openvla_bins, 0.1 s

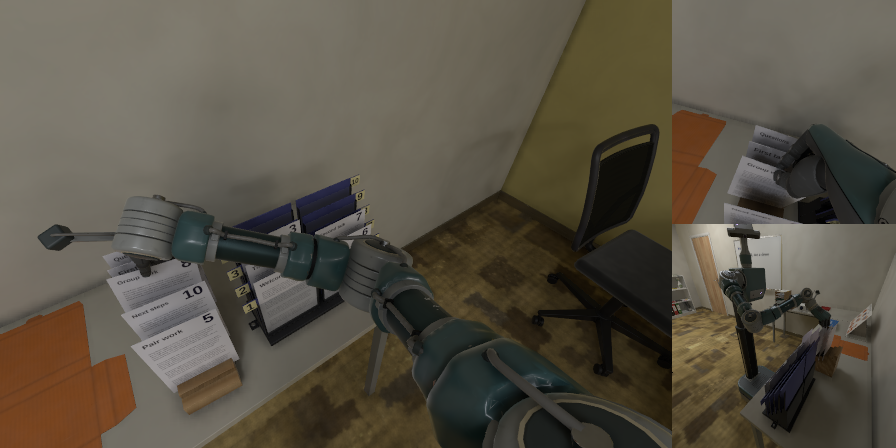R -354 81 586, -30 74 60, -38 -67 64, 0, tips 15 39 124, 17 51 125, 6 44 74, -10 40 65, -21 39 59. Base. Camera 769, 0 -73 -69

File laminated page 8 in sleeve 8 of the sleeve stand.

128 117 117 128 128 128 0 128 129 128 128 128 128 128 128 128 128 128 128 128 128 128 128 128 128
